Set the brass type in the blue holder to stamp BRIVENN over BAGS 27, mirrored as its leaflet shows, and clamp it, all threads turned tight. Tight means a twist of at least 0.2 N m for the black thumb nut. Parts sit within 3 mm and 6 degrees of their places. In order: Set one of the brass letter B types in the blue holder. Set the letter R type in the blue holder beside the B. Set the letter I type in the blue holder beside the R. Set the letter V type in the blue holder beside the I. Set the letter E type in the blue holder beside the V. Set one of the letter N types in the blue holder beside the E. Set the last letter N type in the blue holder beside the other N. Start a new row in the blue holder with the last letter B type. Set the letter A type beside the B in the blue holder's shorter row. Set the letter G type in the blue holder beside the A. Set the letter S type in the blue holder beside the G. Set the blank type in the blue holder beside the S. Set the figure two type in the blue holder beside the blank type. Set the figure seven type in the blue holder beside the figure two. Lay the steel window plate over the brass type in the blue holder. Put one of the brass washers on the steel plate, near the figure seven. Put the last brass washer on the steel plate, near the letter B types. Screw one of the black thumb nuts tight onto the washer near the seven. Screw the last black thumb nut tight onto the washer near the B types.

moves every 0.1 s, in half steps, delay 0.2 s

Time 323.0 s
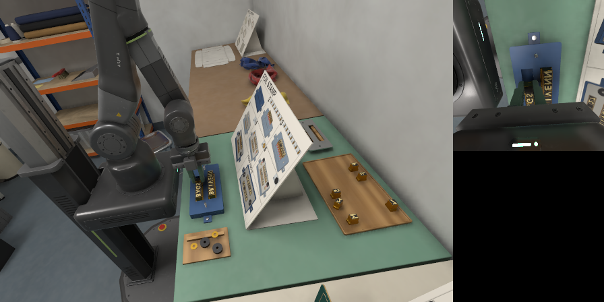C538 R462627375500600500600500509017e451478391

hold
hold
R500500498500500500510
R500500498500500500509
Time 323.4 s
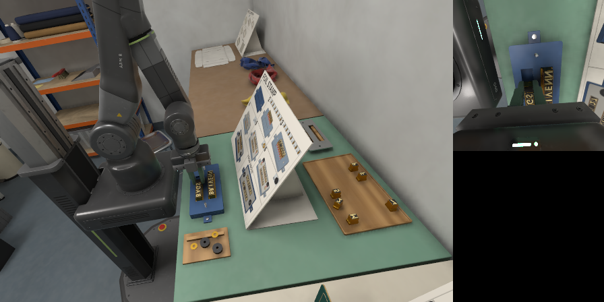C538 R462628375500600500600500509017e453478390

hold
hold
hold
hold
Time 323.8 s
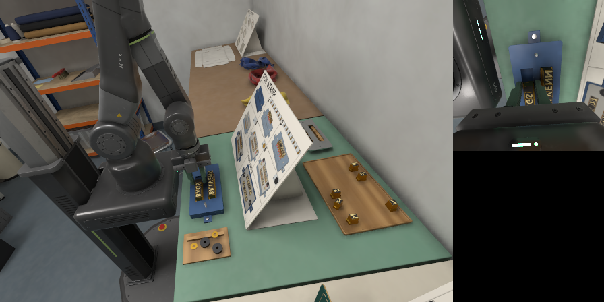C538 R462628375500600500600500509027e453478390

R500492500
R500476500
R508452497
R523424494500504500500
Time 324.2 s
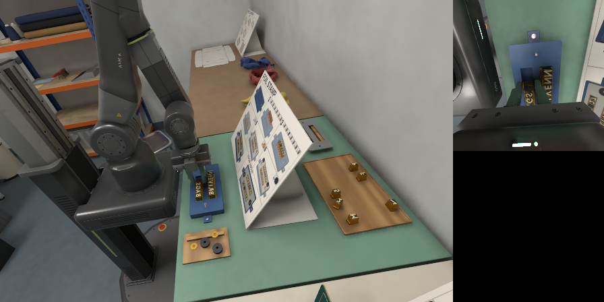C538 R462627375500600500600500509026e452478390

R539402487500514500500
R553392482500526500500
R564390478500538500500
R570390477500550500500
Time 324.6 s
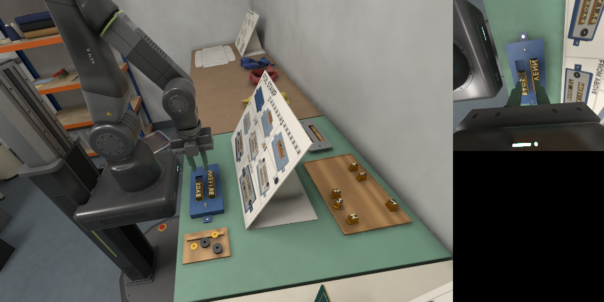C538 R468609373500600500600500502026e427471386

R574392477500558502500
R576394477500560502500
R580396476500562500500
R584400474500562500500
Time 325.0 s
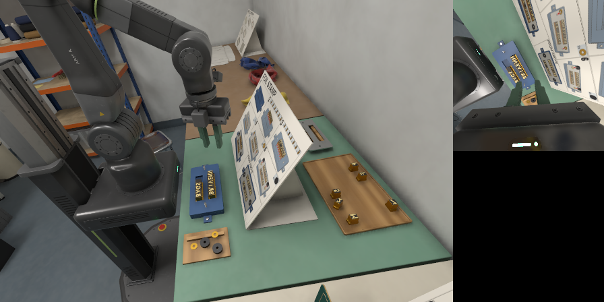C538 R483585368500600500593500465026e412470385

R590408472500562500500
R598418469500562500500
R607434465500560500500
R617450462500560500500
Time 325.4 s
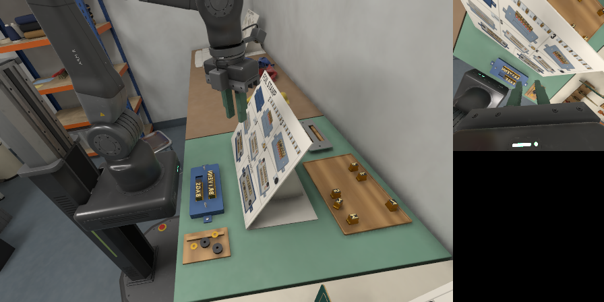C538 R504561361500600500563500423026e421470384

R623470460500562500500
R627492461500562500500
R625516461498562500500
R621534460498560500500
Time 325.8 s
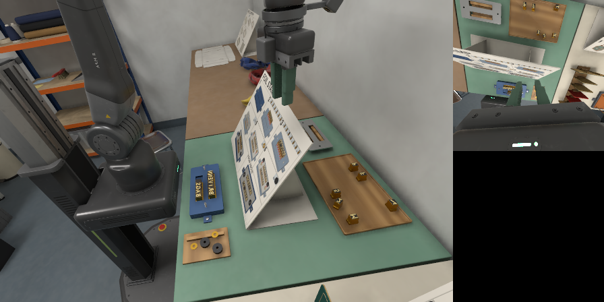C538 R530553352500600500523500403026e444475380

R615552462500560498500
R609568464500562498500
R594586471500562498500
R574604477500560498500
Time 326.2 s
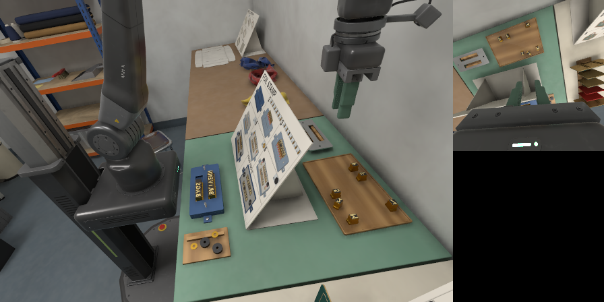C538 R553562345499600500483500402026e464484376

R547618485498558498500
R516628495498556498500
R494632504500548498500
R479632509500534498500
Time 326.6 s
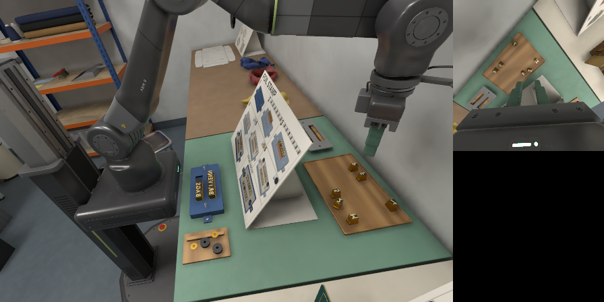C538 R567584340499600500442499419026e483498372

R473624510500520500500
R473614510500510500500
R479592507
R488560505
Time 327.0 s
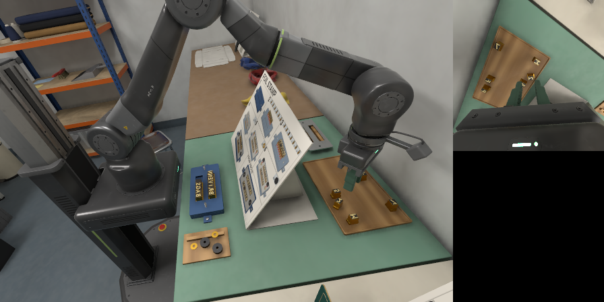C538 R563612342499600500425499434026e489504371

R492530503
hold
hold
hold
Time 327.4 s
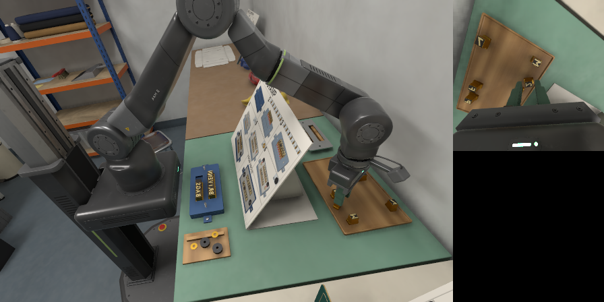C538 R560624342499600500424500435026e493509371

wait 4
R498498502
hold
R496498502
hold
hold
R500506502500496500500
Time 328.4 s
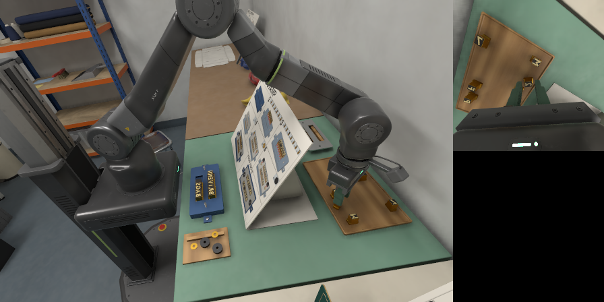C538 R560624343500600500424500435026e493508371

R498514502500494500500
R498518502
R498518500
R498514500
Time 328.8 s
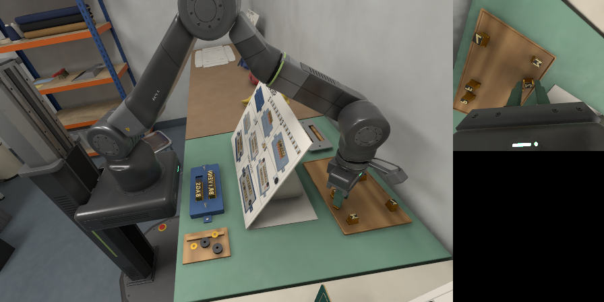C538 R560626343499600500426500433026e494509371

R498508500
R498502502
hold
R498498502500500498474
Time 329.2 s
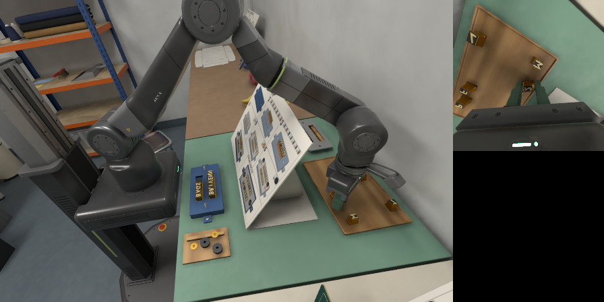C538 R560629343499600500426500433026e495511370

hold
hold
hold
hold
